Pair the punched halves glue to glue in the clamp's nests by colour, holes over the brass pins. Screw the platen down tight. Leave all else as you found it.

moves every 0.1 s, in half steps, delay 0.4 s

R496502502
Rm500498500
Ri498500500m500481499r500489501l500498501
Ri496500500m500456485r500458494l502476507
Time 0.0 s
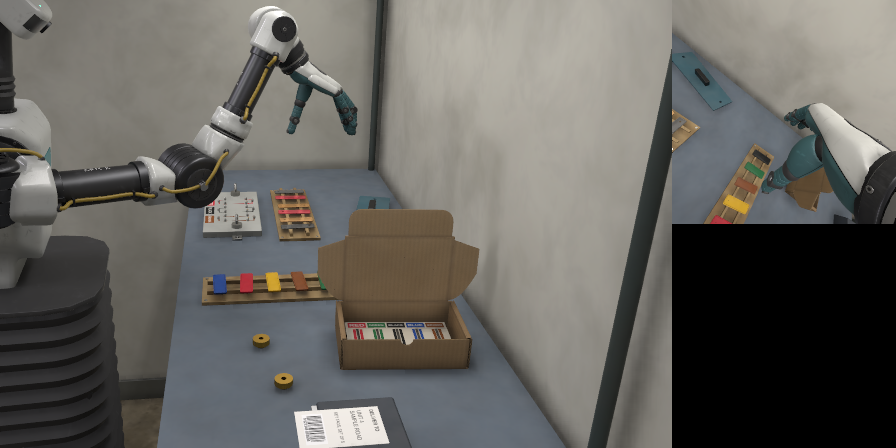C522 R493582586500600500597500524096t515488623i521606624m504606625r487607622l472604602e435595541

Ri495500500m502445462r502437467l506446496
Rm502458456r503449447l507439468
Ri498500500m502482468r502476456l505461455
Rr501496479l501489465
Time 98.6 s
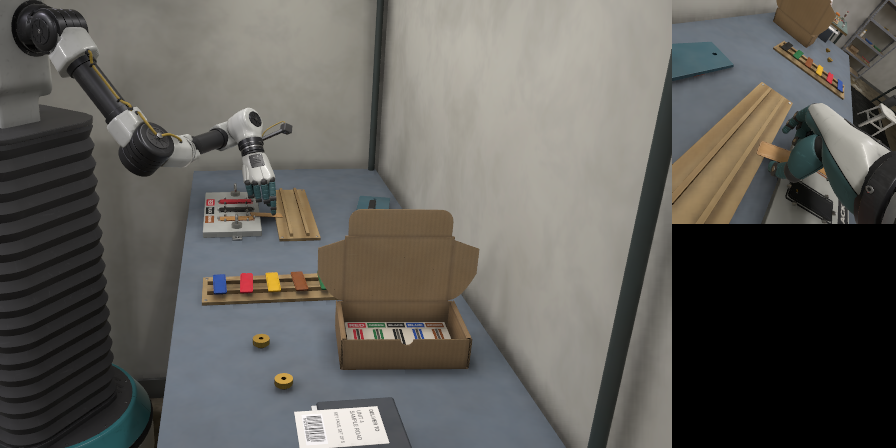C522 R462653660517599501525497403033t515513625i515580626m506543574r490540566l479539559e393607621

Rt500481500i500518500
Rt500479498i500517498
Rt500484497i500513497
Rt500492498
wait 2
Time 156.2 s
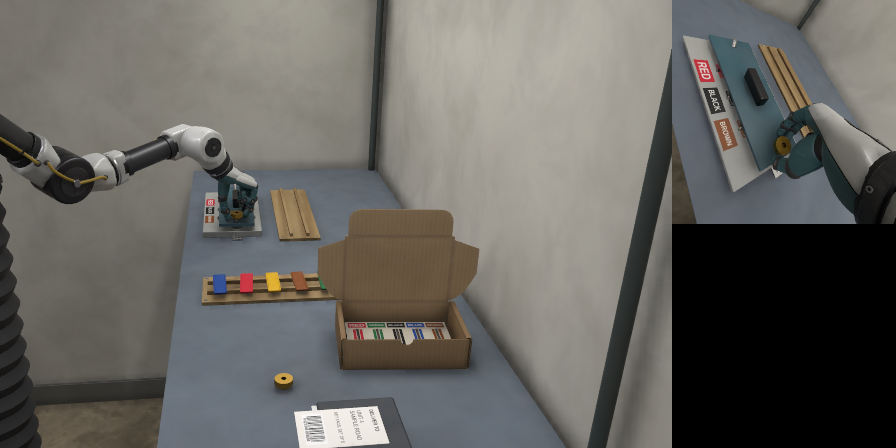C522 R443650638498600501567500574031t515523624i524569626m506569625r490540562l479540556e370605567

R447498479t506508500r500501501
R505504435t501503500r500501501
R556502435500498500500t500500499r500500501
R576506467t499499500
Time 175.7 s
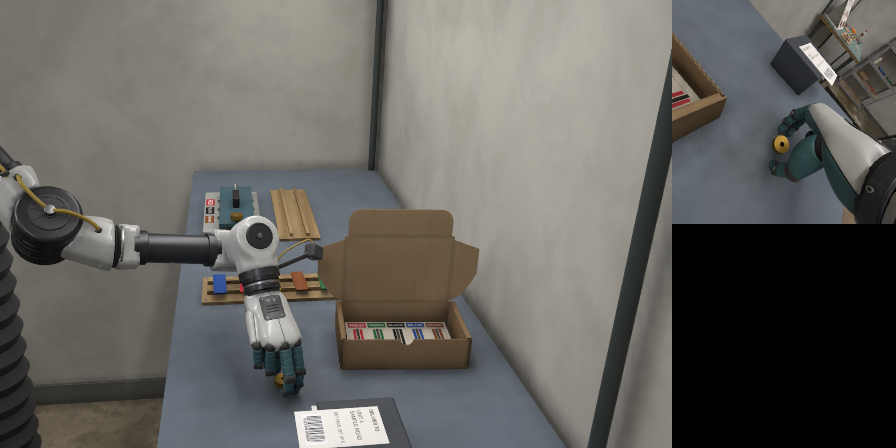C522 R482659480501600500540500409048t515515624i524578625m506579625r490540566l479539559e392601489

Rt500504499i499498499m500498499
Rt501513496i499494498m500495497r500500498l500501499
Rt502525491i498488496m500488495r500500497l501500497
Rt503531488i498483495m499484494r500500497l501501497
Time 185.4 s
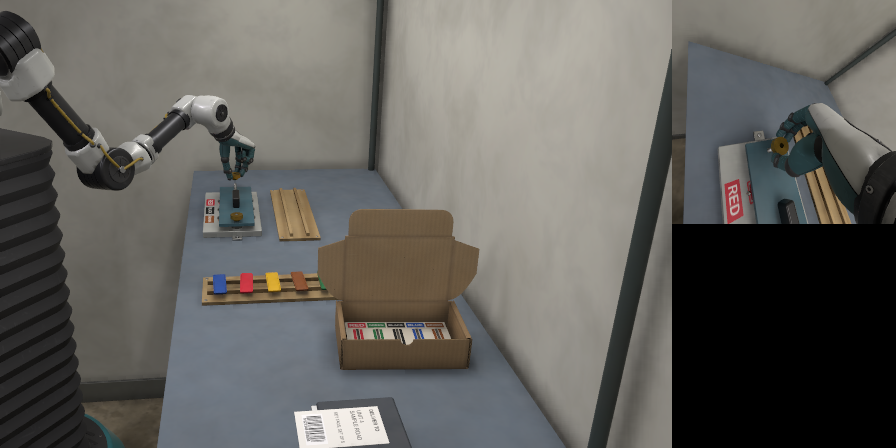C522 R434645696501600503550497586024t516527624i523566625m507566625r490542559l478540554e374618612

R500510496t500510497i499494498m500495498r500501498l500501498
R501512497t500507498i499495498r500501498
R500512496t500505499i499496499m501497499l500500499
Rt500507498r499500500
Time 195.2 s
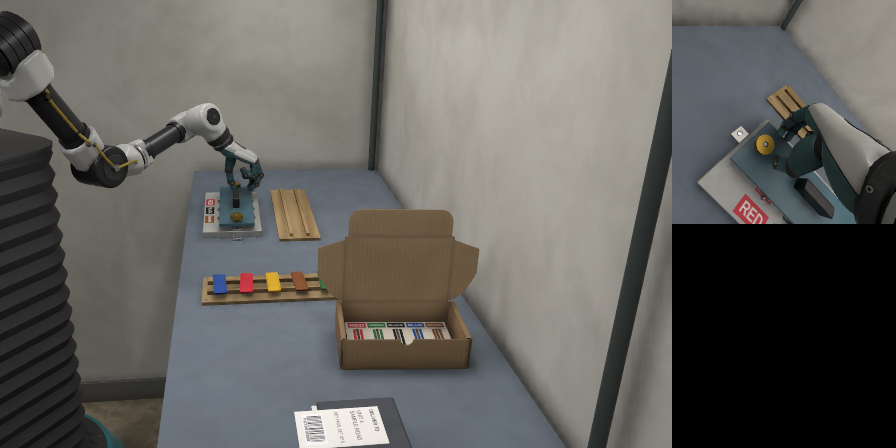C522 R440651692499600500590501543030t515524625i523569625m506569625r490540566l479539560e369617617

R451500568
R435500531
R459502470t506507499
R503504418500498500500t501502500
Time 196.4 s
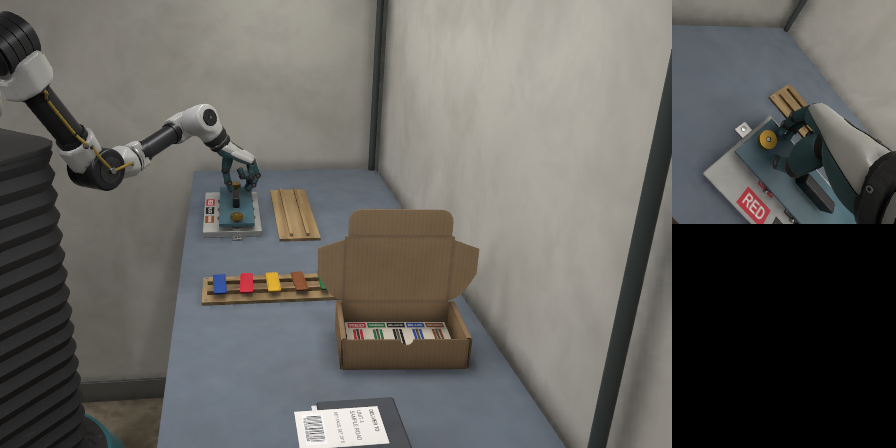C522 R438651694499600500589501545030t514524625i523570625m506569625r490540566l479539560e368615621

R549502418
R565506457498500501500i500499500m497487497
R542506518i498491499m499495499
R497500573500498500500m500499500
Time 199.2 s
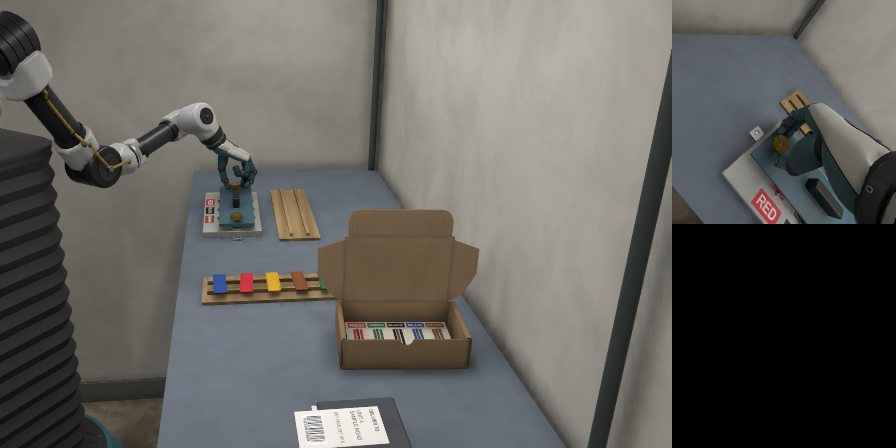C522 R434651695499600500587501550032t515528624i524573625m506577625r490540566l479539560e366617619

R504500498500520500500t504532487i498484496m500491498r500500497l501500498
R504500500500556500500l501501498
R504500500499586498500r500500497l501501498
R504500498499600498500t507532486m499491497r500500497l500500498
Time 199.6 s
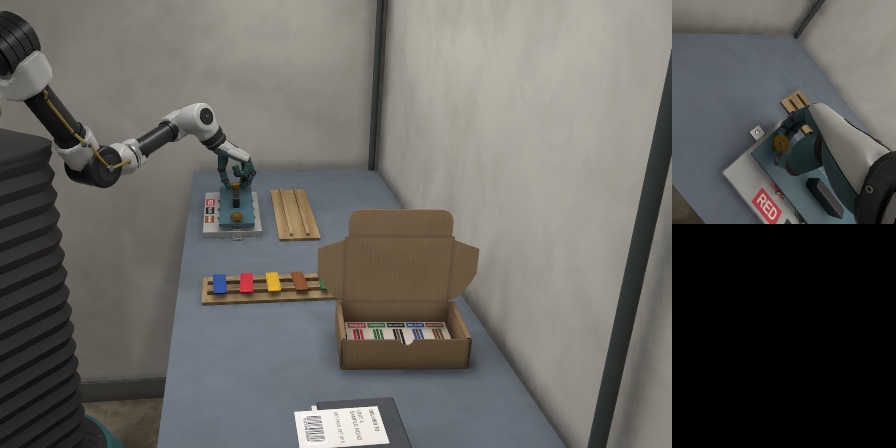C522 R433651695499600500587501550022t515531623i524569624m506568623r490540563l479539557e366617619

R505500497499600498500t511531486l500500498
R505500497499596498500
R505498497499582498500t517530487r500501498l500501498
R504498500500548500500t518529487i497485495m500495498
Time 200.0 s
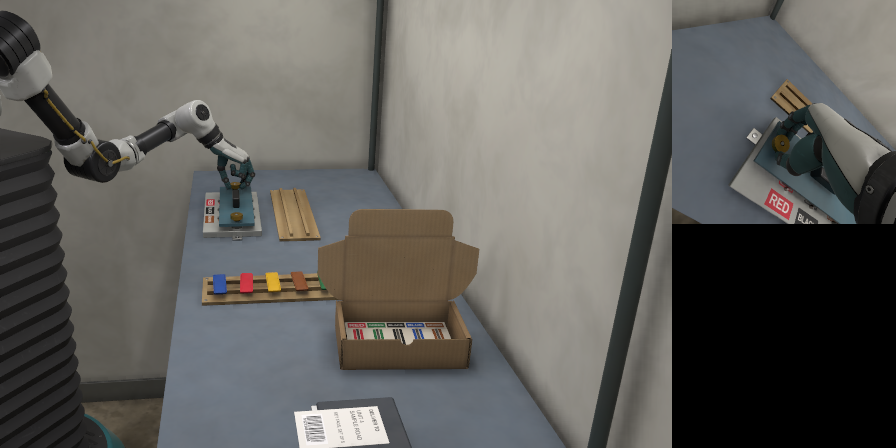C522 R433651696499600500599501511019t509532623i524567625m506566623r490540560l479540555e364612628

Rt520528488m500496498l500501498
R506496499502504499500t522526489r499501499
Rt523525490i497486496m500497499l500501499
Rt524524490i497487496m500499500r500502499
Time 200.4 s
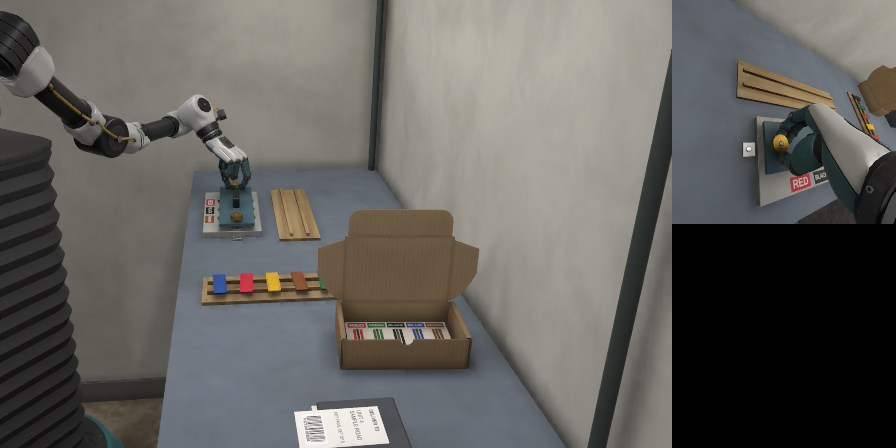C522 R433651695499600500590500457014t504535622i524566625m506563622r490540558l479540553e367603638

Rt520520493i498489497r500501500
Rt508508498i499495499
Rt498499500i501500500m500501500r500499500l500499500
Rt498498500i501502500m500503500r500499500
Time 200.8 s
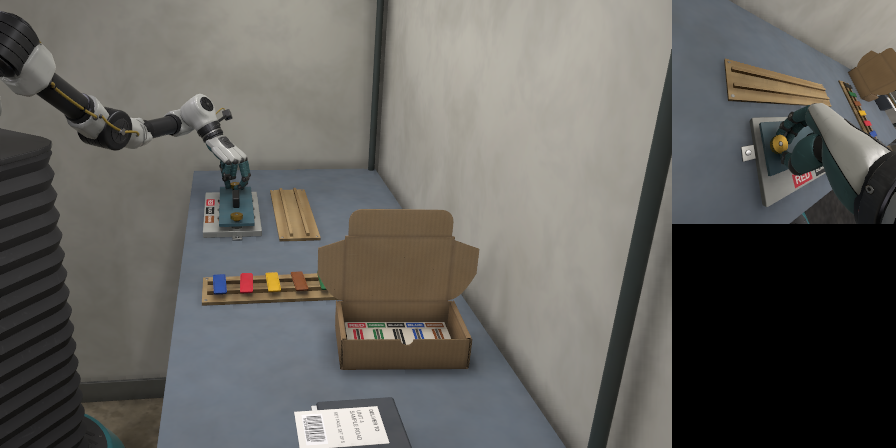C522 R433651695499600499587500450013t506536622i524566625m506561621r490541556l478542551e367601639

Rt500496500i501505500m500505500
Rt503498500i500504500
Ri500499500m500502500
Rt504501500m500497500
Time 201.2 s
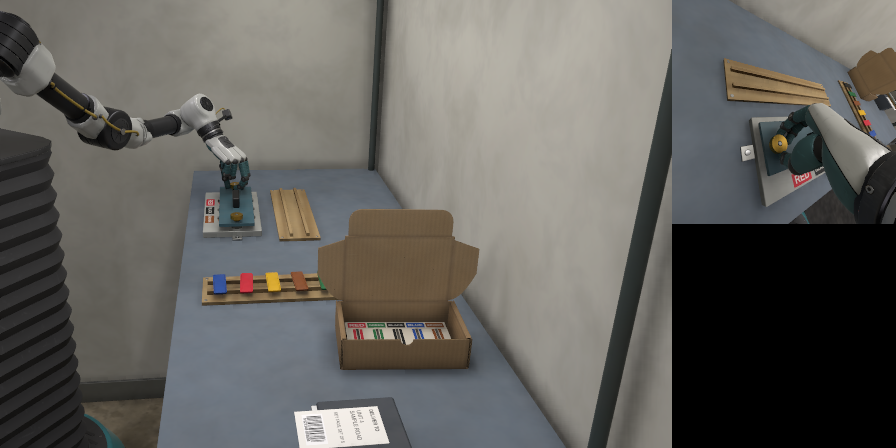C522 R433651695499600499587500450015t504534622i524567625m506562622r490542556l478542551e368600640

R500500496500498500500i500497500
R500502496501472502500
R500502496501438502500t503502499
R502502495500414500500
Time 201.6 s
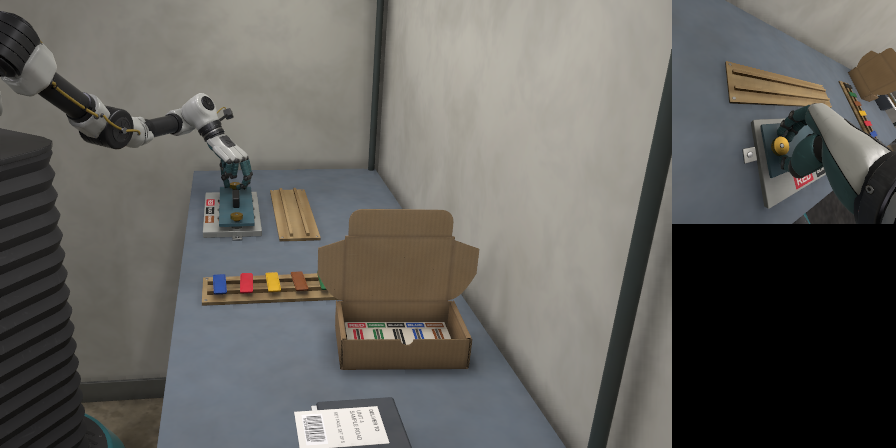C522 R434651696500600500587500450023t503529622i524569625m506567622r490541556l478541551e368600640

R502502495502404499500t501503499m500498499
R501502497502402499500t501503499
R500502496500402500500t500504499
R501500497500424500500
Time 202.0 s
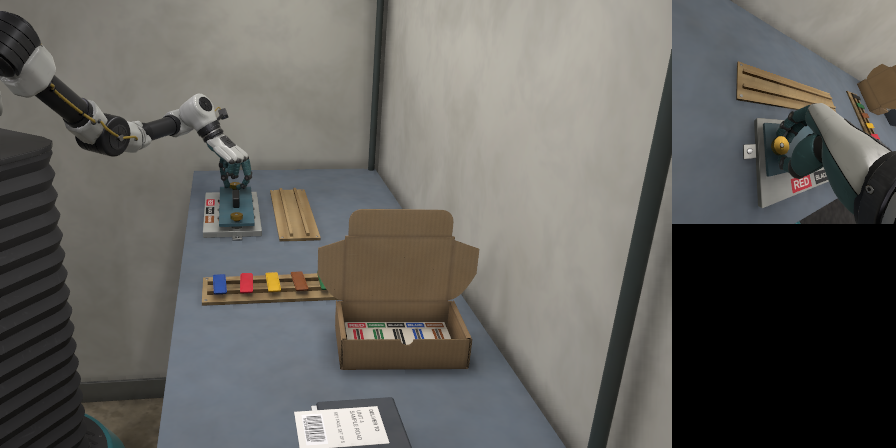C522 R434651696499600500597501476022t506529622i524567625m506564622r490541556l478541551e365609632

R501500497502460499500
R499500498
Rt503500501i499501500m501503502r500500502l501500502
Rt510507500i499495499m501501502r500499509l501498508
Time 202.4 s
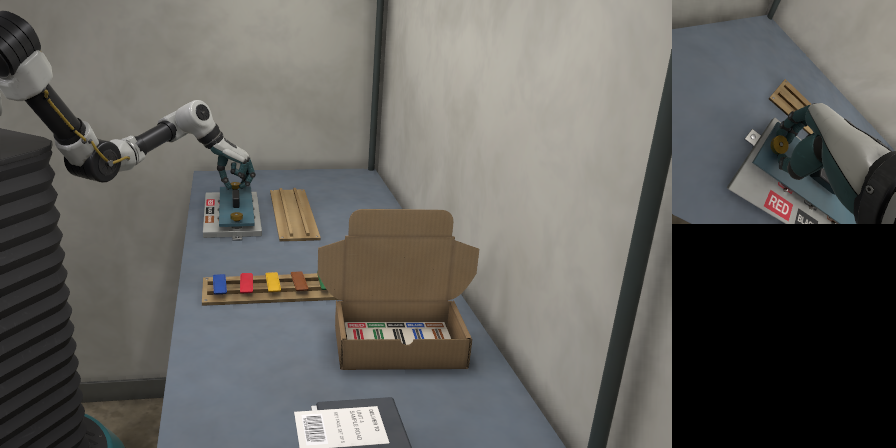C522 R434651695500600499591501541020t506530621i524568625m505564622r490541556l478541551e366617620

Rt511519495i498489497m500494499r500500506l501499505
R501502497t509525492i498486496m500489496r500501501l500500501
Rt508527490i498485496m499488496r500500497l501501498
R500502500501524502500t508528489i498484495m499489495r500500497l501501498
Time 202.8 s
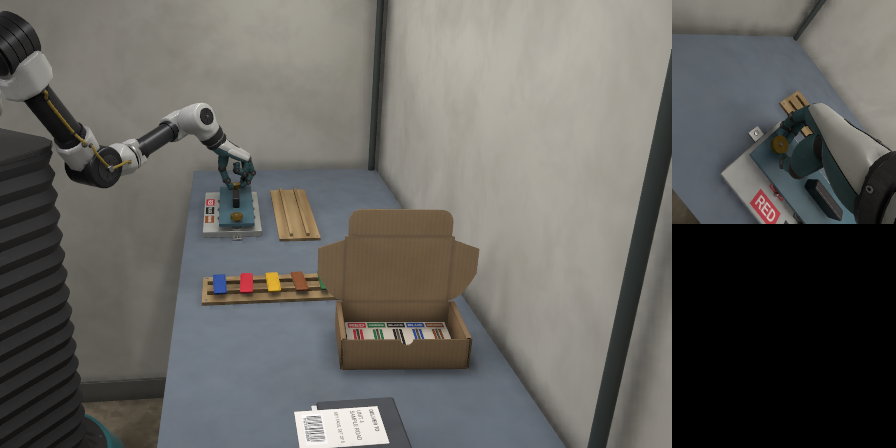C522 R434651696500600500586500550021t506530622i524568625m506565622r490541557l478541551e366617619

R500502500499562503500t508530488i498482495m499487495r500500497l500501498
R500502500498590501500t509530488l500500498
R499502503499600498500r500501497l500500498
R498502501499600498500t513526490i496485495m500491496l500501498
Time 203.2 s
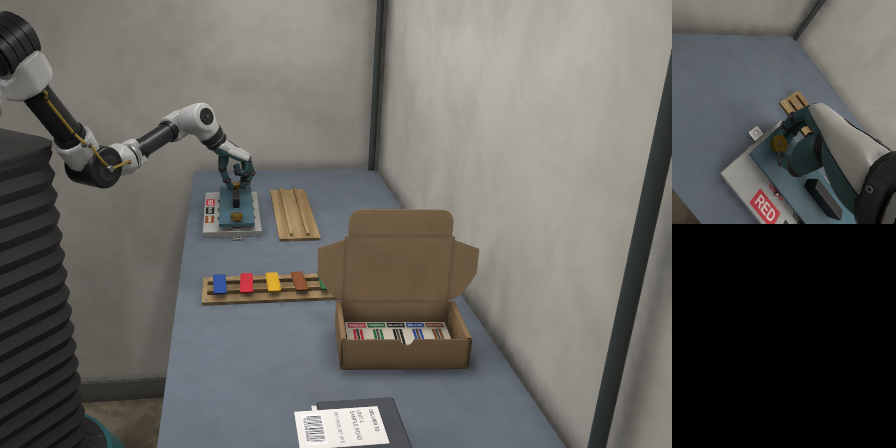C522 R434651695500600500587500549018t508532622i524567625m506563623r490541560l479540555e365617620

R498502501500596500500t515521493i496488496m500492497
R499500503500578500500t515514496i497491497m501497499r499501499l500501499
R500498504500544500500t515507499i498493498m501501501
R497498504500516500500t513500502i499494499m501499501r499501499
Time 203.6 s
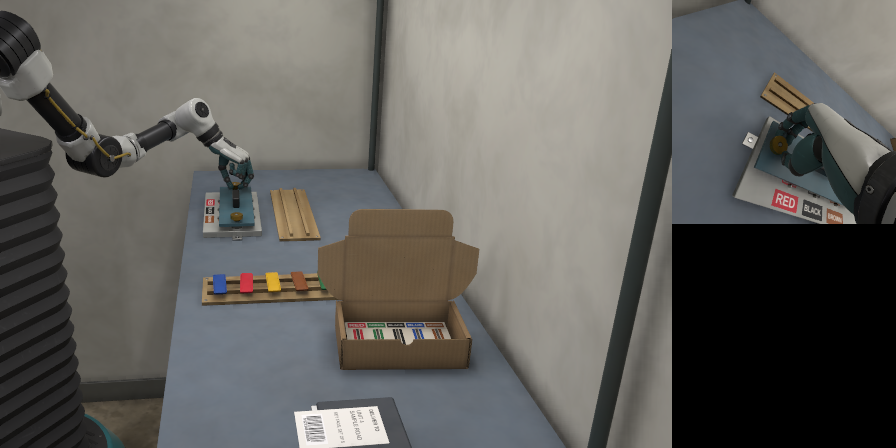C522 R434651695499600500600501492010t501537620i525563625m505560622r490541557l479541552e365609632

Rt513498503m500499501
Rt513496504i500495499m500500501
Rt511496504i500495499
R499500507t511492504i500498500m500502501r500500502l501499501
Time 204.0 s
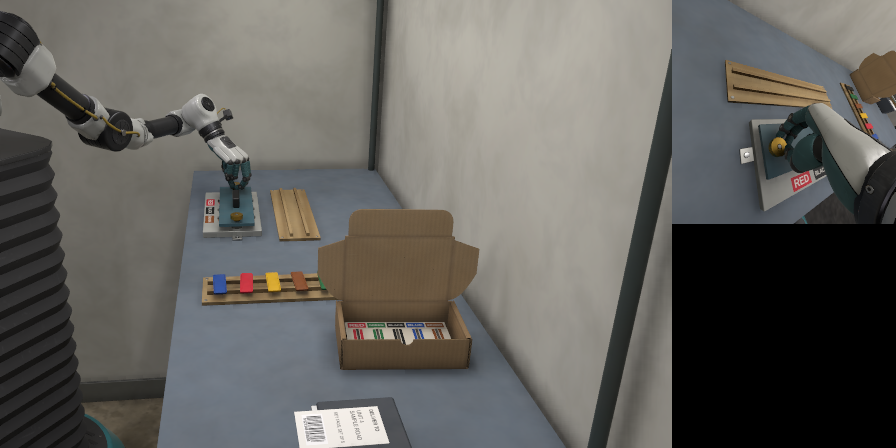C522 R434651695499600499587500451000t503547617i523562624m506558622r490542556l478542551e368600639

R499498507t511488505i499500500m500504501r500499504l501498505
Rt510473505i501514500m500517501r501498508
R498494508t511469505i501515500m500518501r500499505
R496474509t513466505i500514500
R497454504502498499500t517472502r500500502l500500502
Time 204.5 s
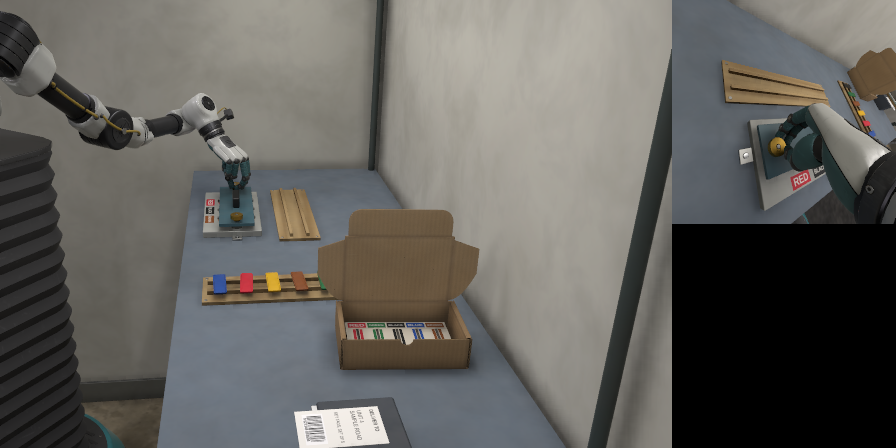C522 R434651694499600499587500450001t502545619i524562625m506560624r490542557l478541552e368600640

R504446475500488500500t507493500i499502500
R509454450500474500500t502503500r500500502
R512470427500462500500t498507500r500500502l500500502
R514486417500452500500
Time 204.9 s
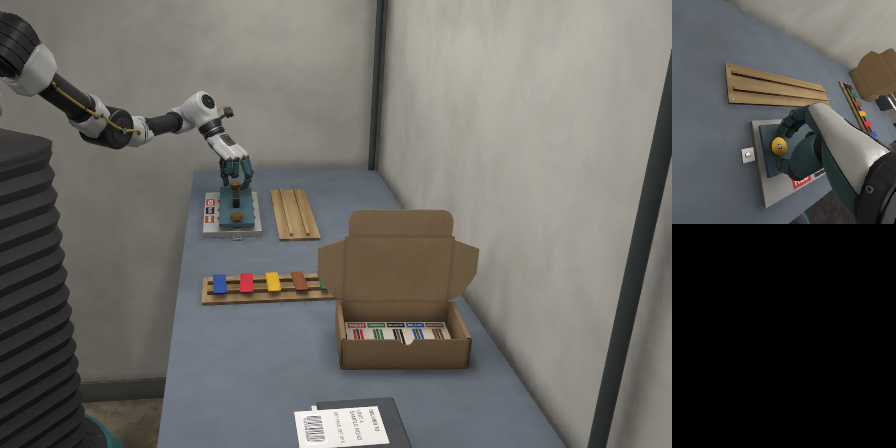C522 R434647697499600500587501451048t512514624i524577625m506578625r490541563l479540556e368600640

R513498408500446500500t499503500
R515502403500440500500l501499501
R516502396500438500500
R517500395500436500500
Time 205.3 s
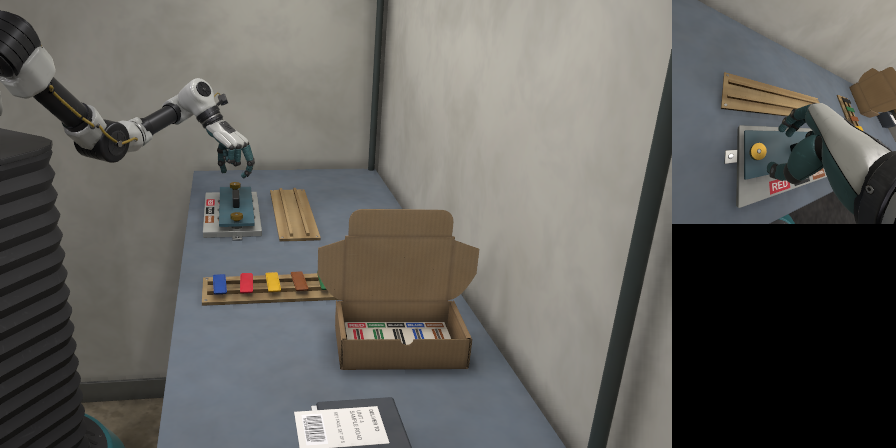C522 R436639687499600500595501469050t516513624i524578625m506578625r490541565l478540559e366612627

R517500397500438500500
R516500404500442500500
R514502413501446502500
R515516412501456502500
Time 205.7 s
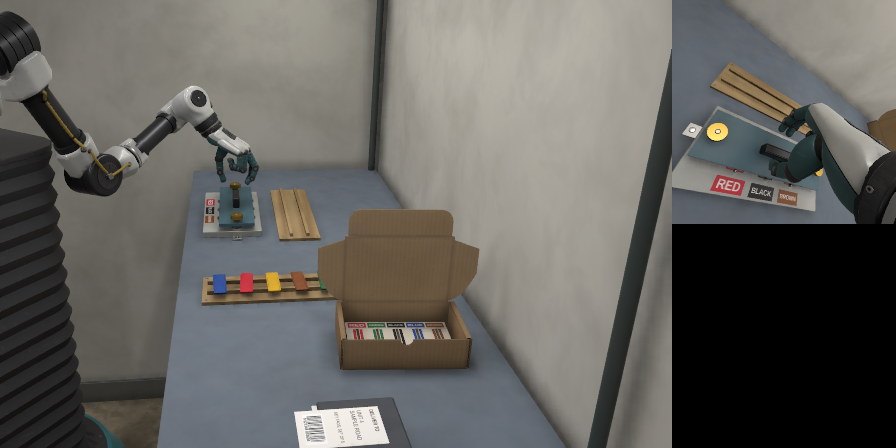C522 R439639667500600500599500510048t515515624i524578625m506578625r490541566l479539560e371623600

R515532407501468502500
R509532429501482502500
R506518460
R502506487503498501500
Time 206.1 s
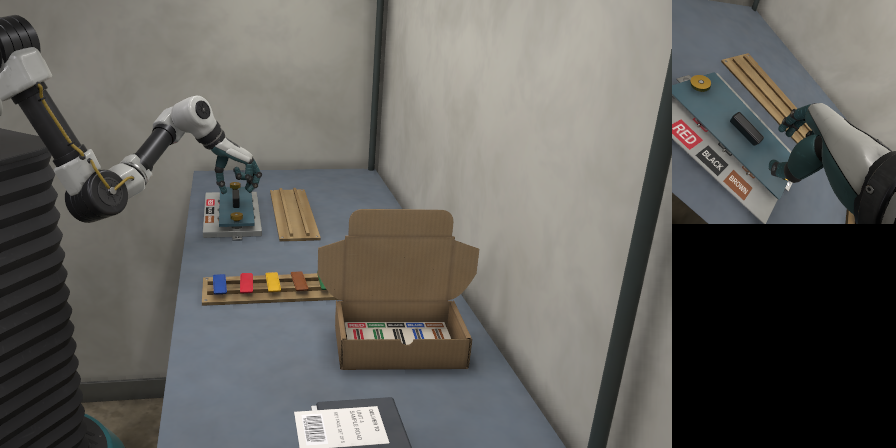C522 R441639651500600499589500545048t515515624i524578625m506578625r490541566l479539560e383620573

hold
R502502495500500500500
hold
hold
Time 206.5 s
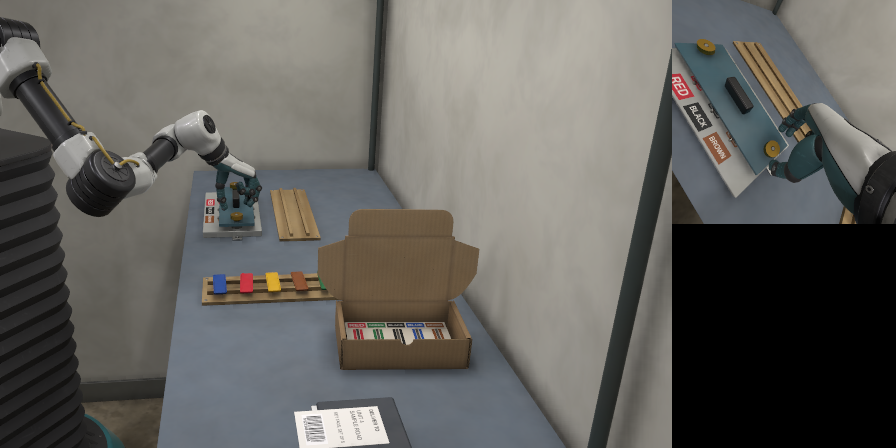C522 R443644637499600500581501559048t515515624i524578625m506578625r490541566l479539560e395603546

hold
hold
R501512497t500503500i500497500m500497500
R501524497502500499500t500506500l500500499
